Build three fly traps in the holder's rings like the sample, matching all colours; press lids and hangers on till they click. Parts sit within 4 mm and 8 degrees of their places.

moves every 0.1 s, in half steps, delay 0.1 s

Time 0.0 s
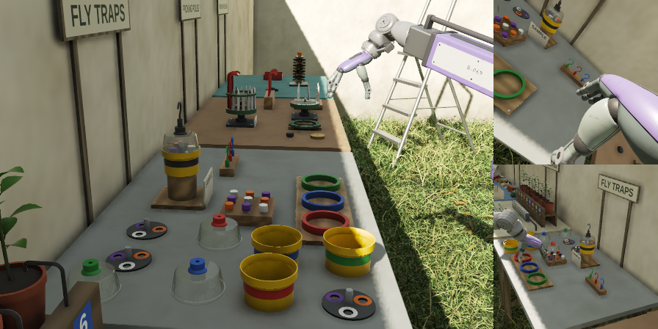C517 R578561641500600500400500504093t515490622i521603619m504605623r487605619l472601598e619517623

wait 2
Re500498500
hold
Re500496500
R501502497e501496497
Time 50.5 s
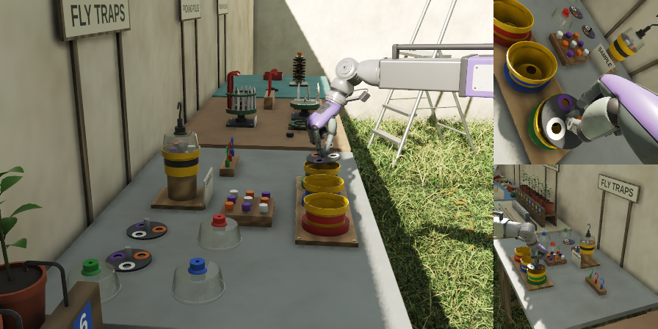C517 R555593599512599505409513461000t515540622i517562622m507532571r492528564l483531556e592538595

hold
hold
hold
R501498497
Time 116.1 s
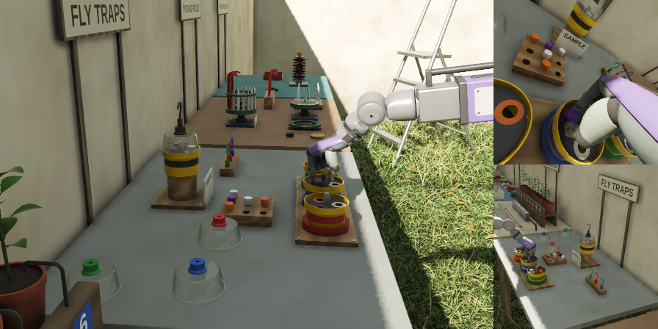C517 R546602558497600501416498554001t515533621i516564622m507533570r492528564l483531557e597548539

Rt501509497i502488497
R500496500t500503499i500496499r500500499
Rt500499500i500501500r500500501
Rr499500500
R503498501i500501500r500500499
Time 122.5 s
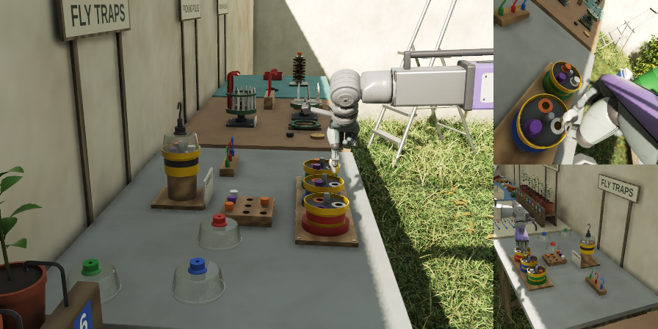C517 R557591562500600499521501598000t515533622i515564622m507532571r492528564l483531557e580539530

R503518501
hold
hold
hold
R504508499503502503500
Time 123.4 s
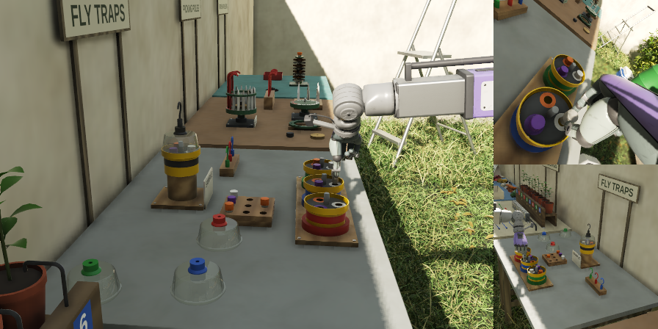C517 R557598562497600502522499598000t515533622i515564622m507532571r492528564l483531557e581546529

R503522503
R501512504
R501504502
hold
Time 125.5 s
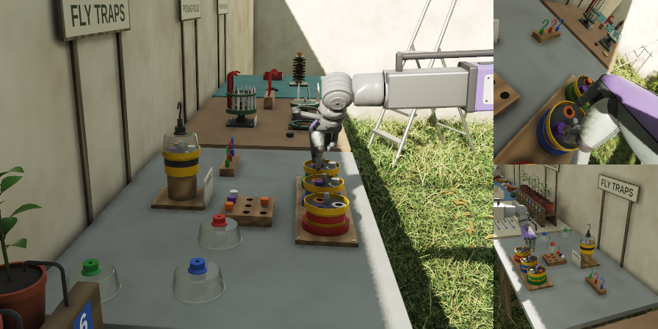C517 R537588556499600501487498599012t515525622i516570623m506535583r491531577l482532567e569537525

R377512464497436499500m500501503
R379520464498436501500
R381530463499436503500m500501502
R383536464499438503500
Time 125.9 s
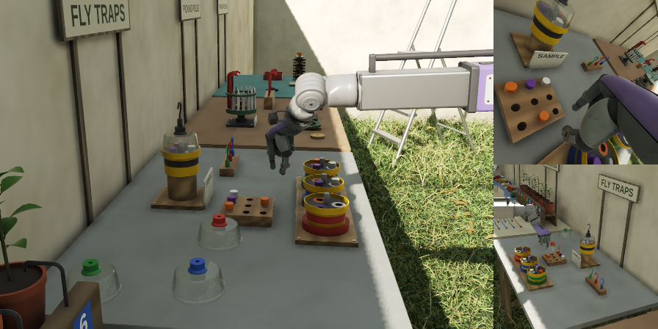C517 R512591549501600500445500584013t515525622i516570623m506536586r491532578l482532570e553540525

R398540470499446503500
R412540474499452503500
R439538482499466503500
R465534490499480503500
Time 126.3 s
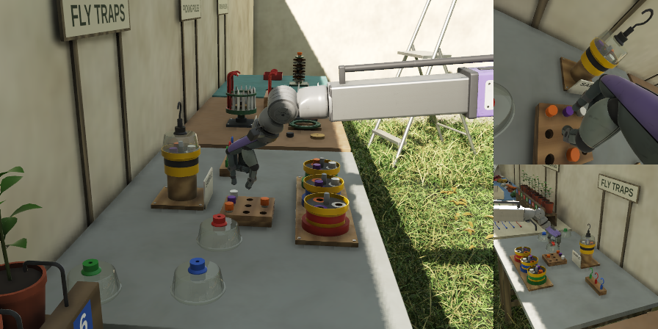C517 R492599543501600500419501559013t515525622i515570623m506536587r491532578l482532570e541547527

R488522495
R497508499
hold
hold
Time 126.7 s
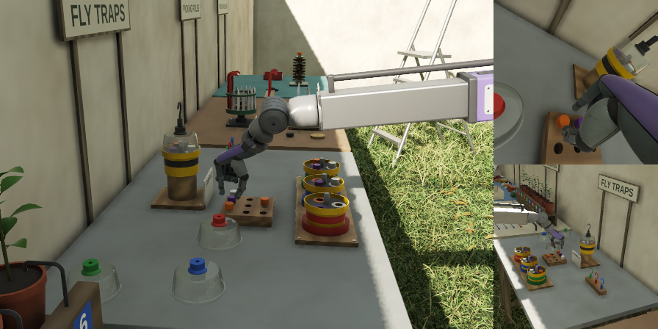C517 R489603542500600500416500554013t515525622i515570623m506536587r491532578l482532570e539550527

R501510502
R501520502500498500500
R501526502
R503524501
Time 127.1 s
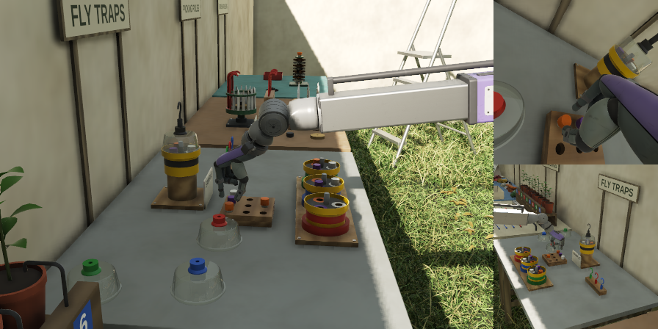C517 R489606542500600500416500554013t515525622i515570623m506536587r491532578l482532570e539553527

R503520501
R503516501
hold
R503502501
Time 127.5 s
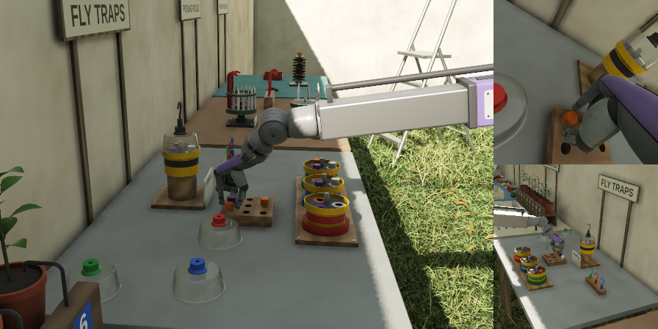C517 R489610542500600500416500553013t515525622i515570623m506536587r491532578l482532570e539556527

hold
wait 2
Rt500503500i500494499
Rt500504500i500492499
Ri500494499
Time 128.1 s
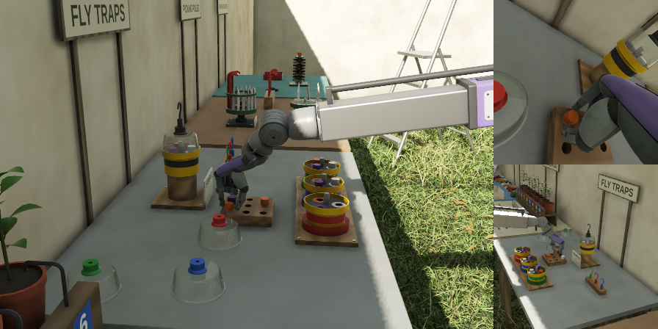C517 R489610542500600500416500554009t515527622i515565623m506536587r491532578l482532570e539556527

Rt500503500i500499500
Rt500503500i500499500
Rt500504500i500505500
Rt500504500
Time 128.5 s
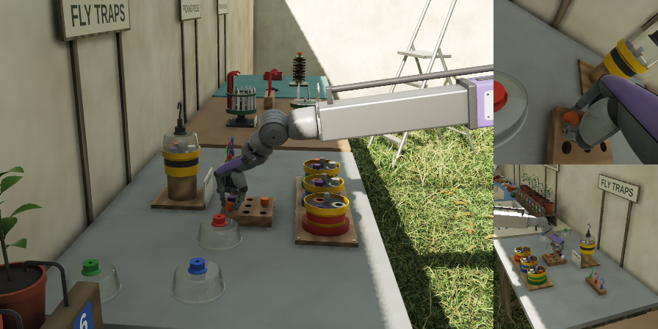C517 R489610542500600500416500554006t515530622i515565623m506536587r491532578l482532570e539556527

Rt500503499i501495499m500500499r500500499
Rt500508497i501487498m500498496r500499496l501499497
Rt501512495i502483496l501499496
R500488500t502514495i502486497m500498496r500499496l502499496
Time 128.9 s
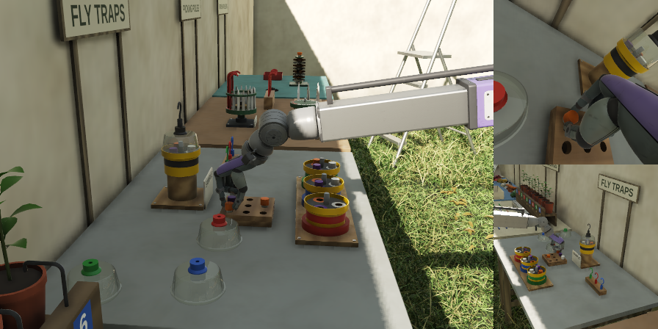C517 R489610542500600500416500554003t515531621i516564622m506536584r491531577l482532569e539556527

R502468499m501498496r500499496l502500496
R507444502500498500500i502488497m501498496r500499496l501500496
R517420507500494500500i502487497m501499496r500499496l501499496
R538414519500482500500m500499496r500499496l500499496
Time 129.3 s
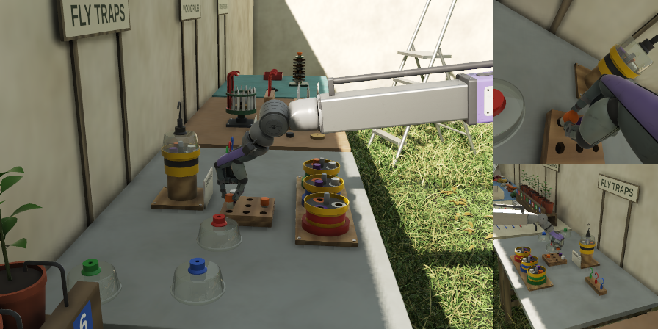C517 R490601542500600500415500552001t516532621i516563622m507533579r492530572l483531563e541548528

R566418533500466500500t501513495m500499496r500499496l500500496
R593436546500454500500m500499496r500499496l500500497
R607452551500446500500m500499496r500499496l501500497
R613472556500442500500t501512496m500499496r500500496
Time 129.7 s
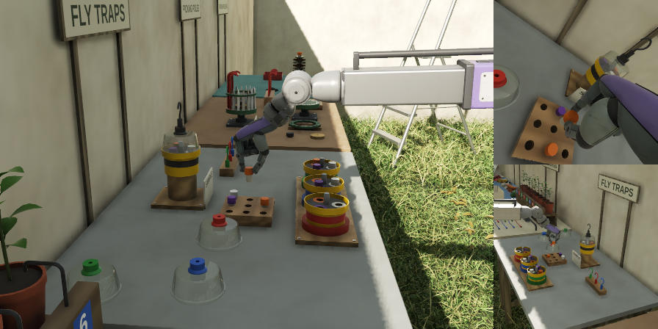C517 R506588550500600501403500526000t515532621i516564622m507532574r492529568l483531558e559536541

R617484556498440501500
R617498556498440501500m500500497r500500497
R617508557499440498500
R610516555499442498500
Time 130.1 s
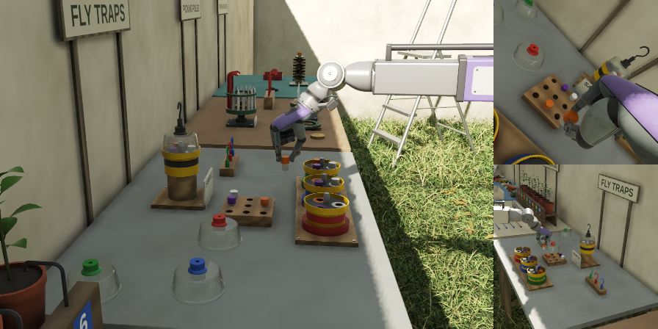C517 R527586560499600501401499489000t515532621i516563622m507532571r492528565l484531556e576535555

R600522549499448498500
R578528538499460498500
R552532525499474498500
R527526512499486498500
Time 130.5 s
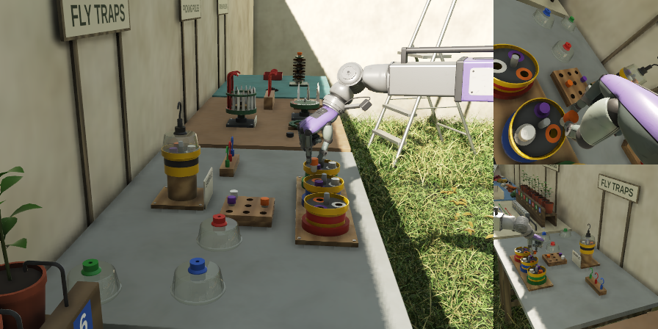C517 R546592569499600501410499457000t515532621i516563622m507532570r492528565l484531556e591540572

R513514506
hold
hold
hold
hold
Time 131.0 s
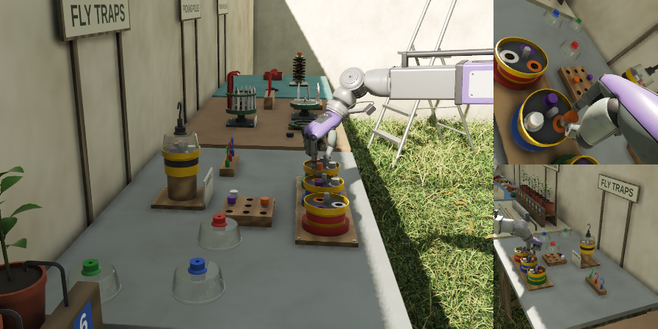C517 R547594570500600500411500454000t515532621i516563622m507532570r492528565l484531556e592541573

hold
R499498498
hold
hold
R502500499
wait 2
R501506504
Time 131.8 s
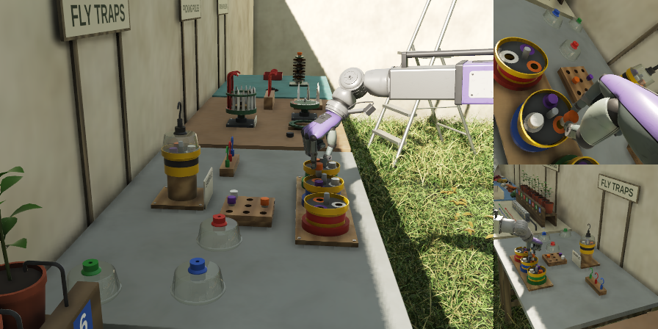C517 R547594569500600500411500455000t515532621i516563622m507532570r492528565l484531556e592541573

R502516506499500503500
R501526504
R503530501
R502528499
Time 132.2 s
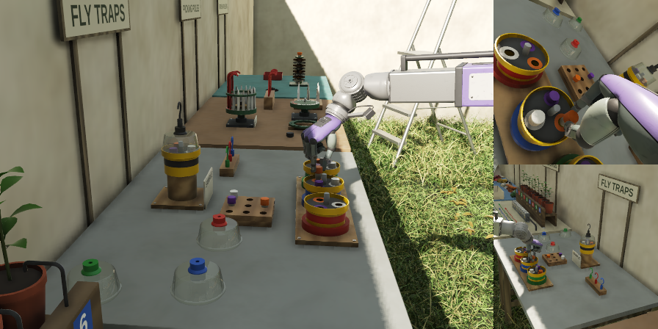C517 R547598570499600500411499454000t515532621i516563622m507532570r492528565l484531556e592545573

R502524499
R502514499
Rt502512496m500501499r500501498
hold
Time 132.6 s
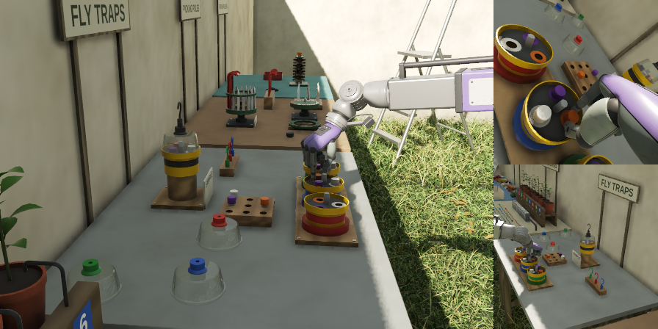C517 R547602570499600500411499455000t515532621i516563622m507532570r492528565l484531556e592548573

hold
R501498502t501506498i501493498r500500499
Rt499500500i500501500m500499500r500499500
R500498500t500499500
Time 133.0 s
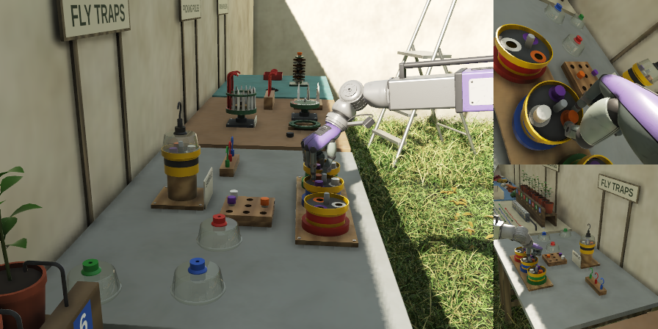C517 R547602570499600500411499455002t516531621i516564622m507533570r492529565l484531556e592548574

hold
Rt500499500i500501500
Rt500499500
Rt500495500i499505501m500500501r500501500l500500501
R502494499t500495500m500501507r499500503l499500505
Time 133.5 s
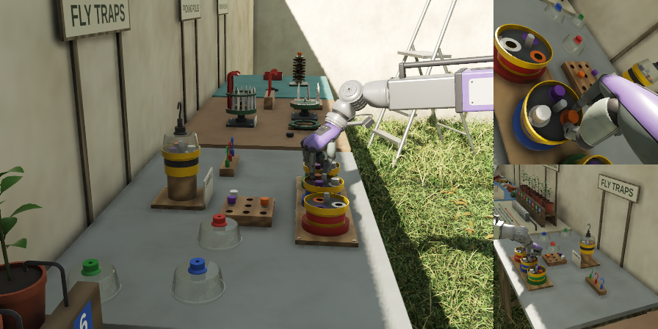C517 R547602570499600500411499455004t515530621i516566623m507532570r493528565l484531556e592548573

R502480499m500501506r499502506l500499507
R497466499m499503511r499502506l499501509
R479464488r500501504l500501506
R458470476t500499501r500501503
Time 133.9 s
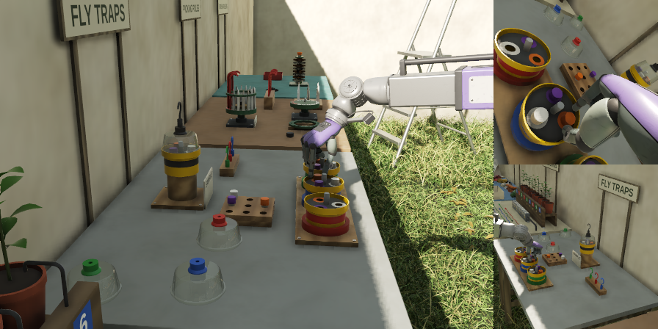C517 R546597570499600500411499455012t515525621i515570623m507533579r492530572l483530564e591544573

R430480460m500501503r500501503l500501502
R410492449499498498500m500501503r500501503l500501502
R399506442m500501503r500501503l500501502
R397514441m500501503l500501504
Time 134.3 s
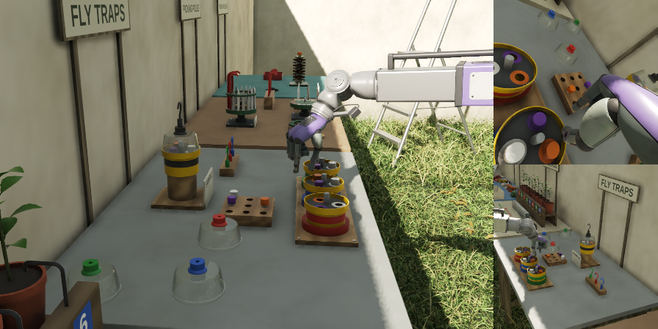C517 R531594561500600500411500454013t515524622i515570623m506535584r492531576l482532567e574542566

R407524446l500501504
R424530455
R450532470
R474528483
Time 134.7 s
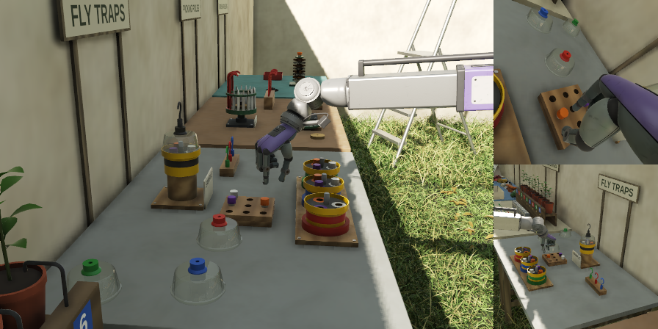C517 R513600551501600500411500454014t515524622i515570623m506536586r492532578l482532570e559547559

R489518493500500500500
hold
hold
hold
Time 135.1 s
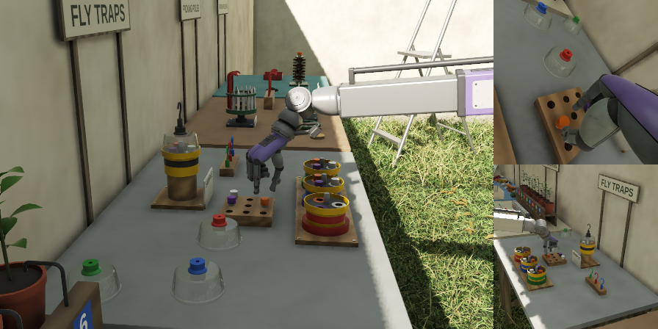C517 R511603550501600500411501454014t515524622i515570623m506536586r492532578l482532570e557550558

hold
hold
R503496501
hold
hold
R503498501
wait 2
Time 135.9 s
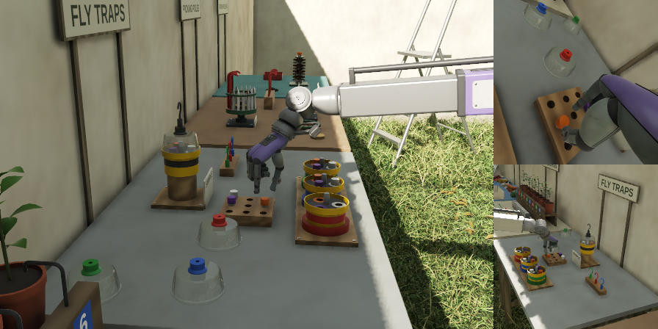C517 R511603550501600500411500454014t515524622i515570623m506536586r492532578l482532570e557549558

R504510499501500502500
R504520499
R502526499
R503524501
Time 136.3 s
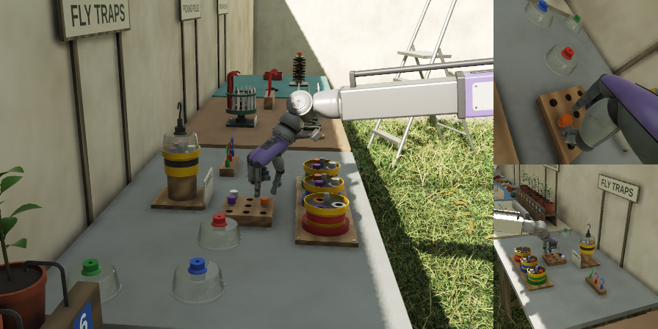C517 R511607550500600500411500454014t515524622i515570623m506536586r492532578l482532570e558553558

R503520501
R503516501
R500508500
R502502499
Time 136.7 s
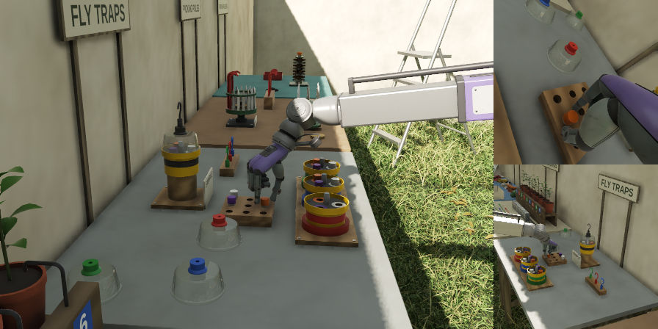C517 R511610550500600500411500454014t515524622i515570623m506536586r492532578l482532570e558556558

hold
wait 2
Rt500504500i501493500
Rt500506500i501492499
hold
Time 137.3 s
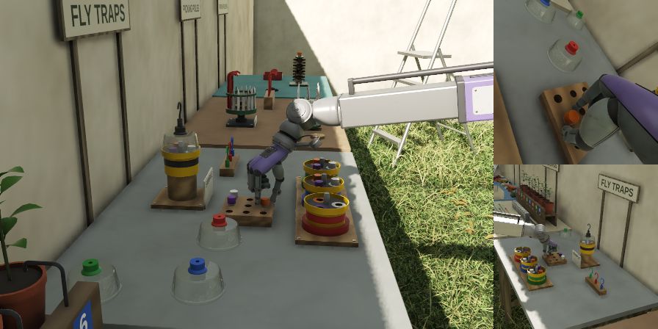C517 R511611550500600500411500454010t515526622i516567623m506536586r492532578l482532570e558556558

Rt500505500i500496500
Rt500502499i499502500
Rt500508497i500496499m500500499r500499498l500500499
Rt501512495i502489497m500498496r500499496l501499496
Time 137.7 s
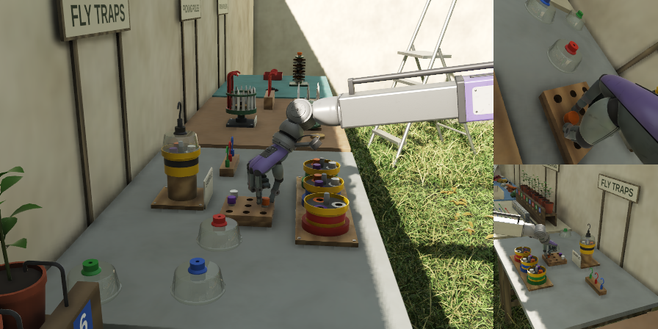C517 R511610550500600500411500454005t515531622i515565623m506536586r492532578l482532570e558556558

Rt501513496i502485497
R503488501m500498496r500499496l502499496
R503470501m500498496r500499496l502500496
R506452498t501513496m500499496r500499496l501500496
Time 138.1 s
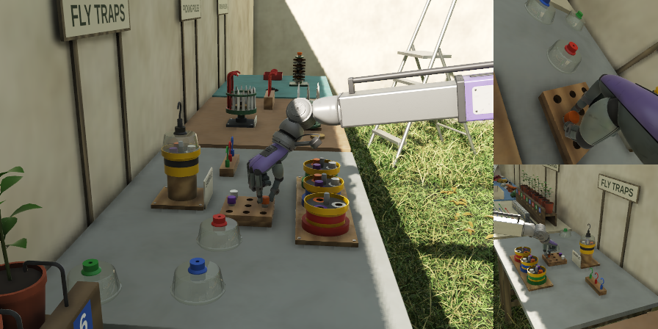C517 R511608550500600500411500454002t515531622i516562622m506533581r492530574l483531565e558554558

R513440496m500499496r500499496l501499496
R533436485m500499496r500499496l500499496
R561442474m500499496r500499496l500500496
R586448461m501499496r500499496l500500497
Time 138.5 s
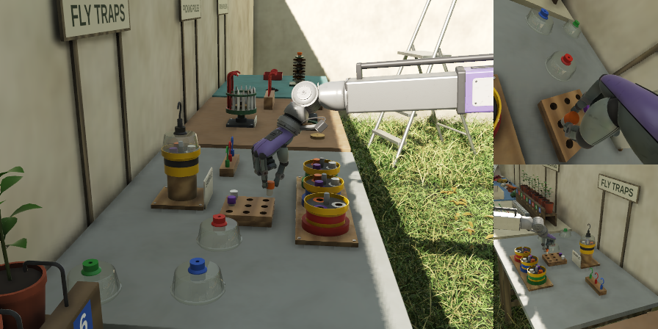C517 R517597547500600500411500454001t515531622i516562622m506532576r492529569l483530559e564544555

R603458454m501499496r500499496
R603472454
R594486459m500500497r500500497l500500499
R572500470
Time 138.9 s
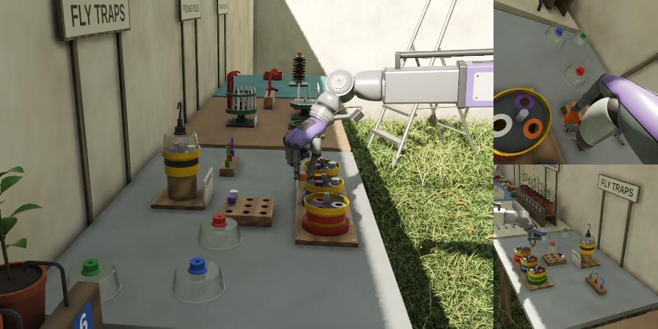C517 R537591538499600500411500454001t515531622i516562622m507531572r492528566l483530557e584539546

R548514480
R524518490m500501498r500501498
hold
R502502499
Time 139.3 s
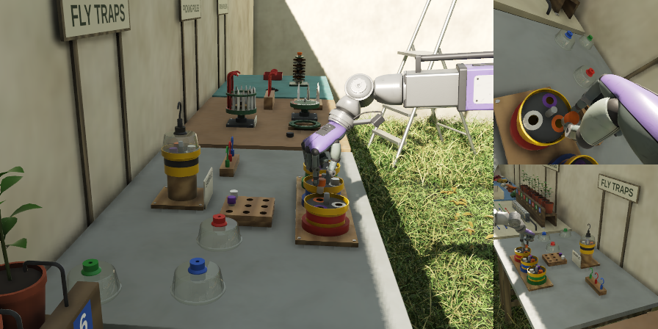C517 R543593535500600500411500454001t515531622i516562622m507532570r492529564l483531557e590541544

hold
hold
R499510498503500497500
R499520496506500494500
R499528498504500494500
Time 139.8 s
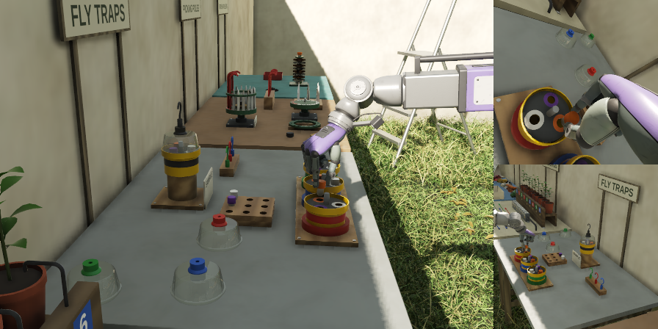C517 R543595535502600502411503454001t515531622i516562622m507533570r493529564l483531556e589542543

R500530500
R501528502
R500524500
R503514501
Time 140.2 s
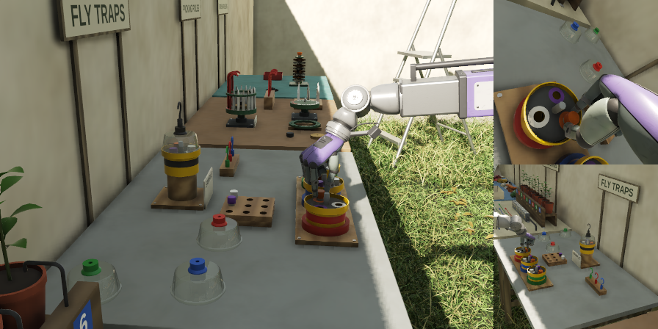C517 R543601535503600503411504454001t515531622i516562622m507533570r493529564l483531556e588547543

hold
hold
hold
R500498500t501511497i501491498
R500496500t500504499i500497499
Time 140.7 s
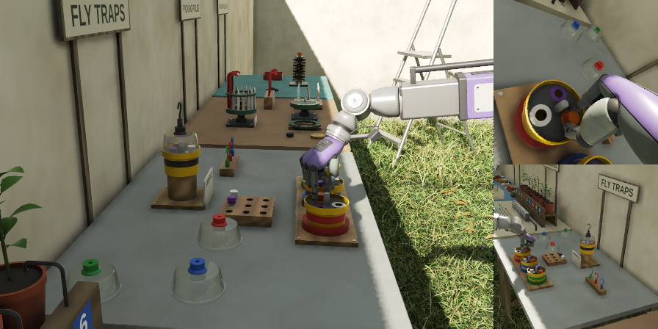C517 R543602535503600503411504454001t515531622i516562622m507533570r493529564l483531556e588547543

Rt500499500i500501500r500501500
Rr500500499
Rt500499500r500499500
Rt500499500i500501500r500499500
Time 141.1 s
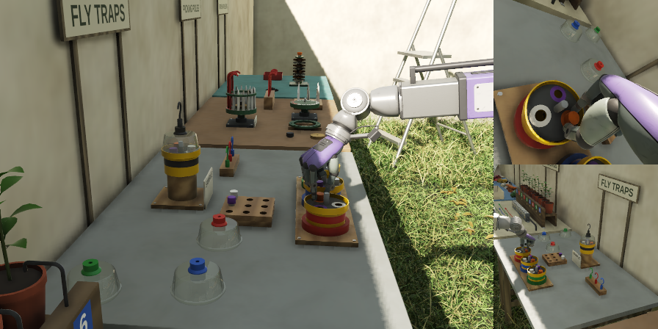C517 R543602535503600503411504454004t515529622i516564622m507533570r493529564l483531556e588547542

Rt500497500i499503501
R503496501t500493500i499508501m500500504r500500503l500500503
R501482502t500495500i499506501m499501507r499501506l500500508
R497466503500502500500t500498500m499502512l500500506
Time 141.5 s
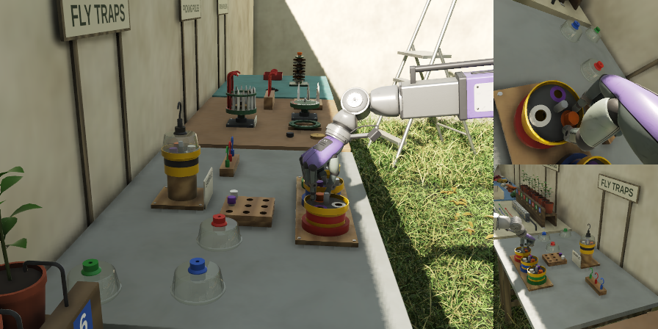C517 R543601535503600503411504454011t515524622i515569623m507533572r493528566l483530558e588547543

R477462507500510500500m499502508r499503506l499502507
R452470515500520500500m500502506r499502505l500501506
R423480527501530502500t500501500m500501503l500501506
R402488534499538504500m500501503r500501503l500500504
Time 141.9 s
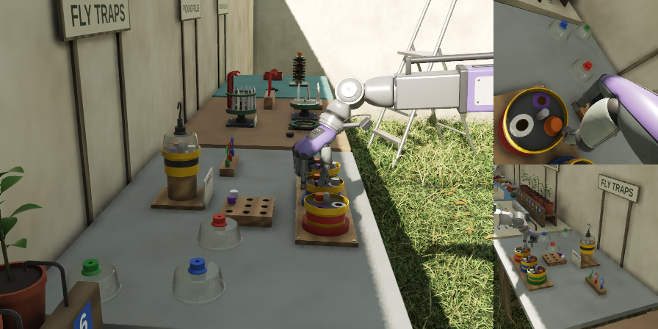C517 R536595537503600503408504462014t515524622i515571623m506535582r491531574l482531566e585542543

R388496538499544504500m500501503r500500502l500501502
R383504540499546504500m500501503l500501502
R381510541499546504500r500500501l500501502
R385516540500544506500m500501502
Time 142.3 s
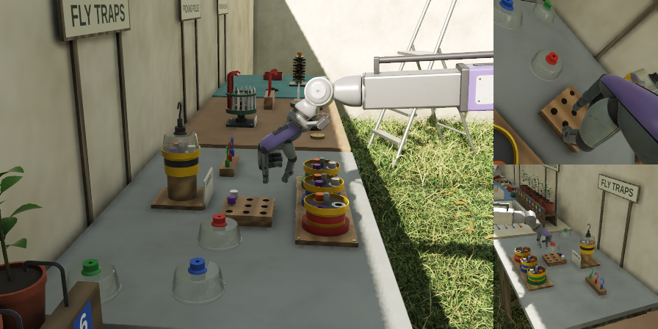C517 R514595545502600501400503491014t515524622i515571623m507536585r491532577l482532569e567541544

R394522537499542504500
R411526529499536504500
R439528520501524504500
R466528513501514502500
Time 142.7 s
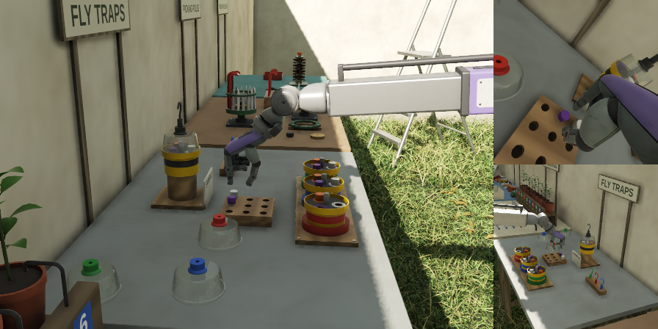C517 R492601552500600500402500519014t515524622i515571623m507537587r491532578l481532570e545547545

R487518506
hold
hold
hold
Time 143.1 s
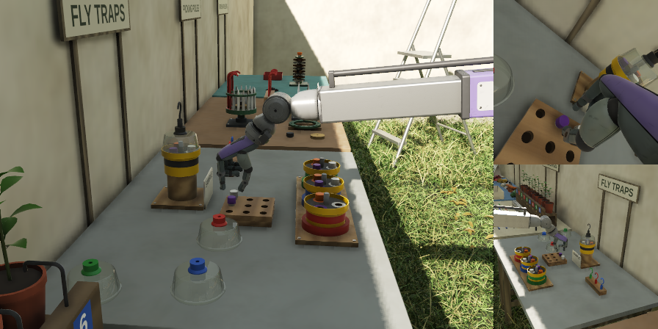C517 R490603552500600500402500522014t515524622i515571623m507537587r491532578l481532570e543550545

R502510499
R502522499502502499500
R500526500
R500524500501500502500
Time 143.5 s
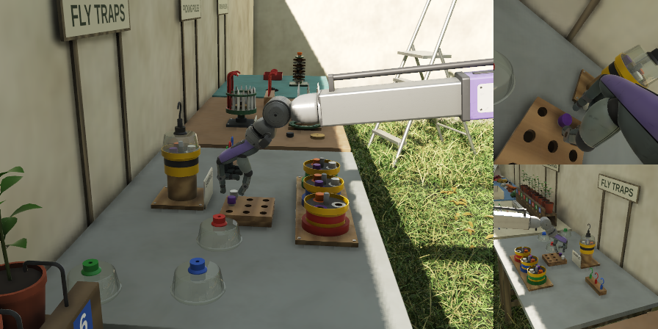C517 R490607552501600500403500523014t515524622i515571623m507537587r491532578l481532570e542553544

R502520499
R503516501
R503508501
hold
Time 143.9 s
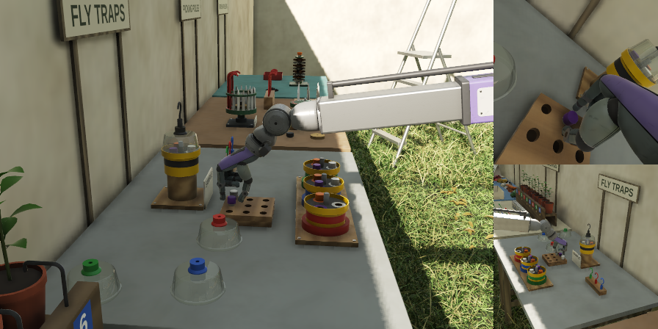C517 R490610552500600500402500522014t515524622i515571623m507537587r491532578l481532570e543556544

R502498499
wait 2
Rt500504500i501493499
Rt500505500i501492499
Rt500505500
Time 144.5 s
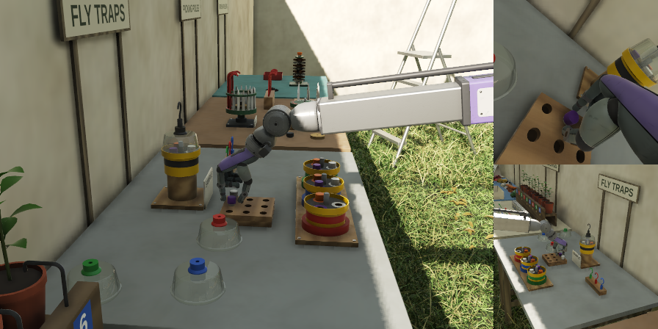C517 R490610552500600500402500522009t515527622i515565622m507537587r491532578l481532570e543556544

Rt500505500i500499500
Rt500505500
Rt500503499
Rt501507497i501493498m500498497r500499497l501500498
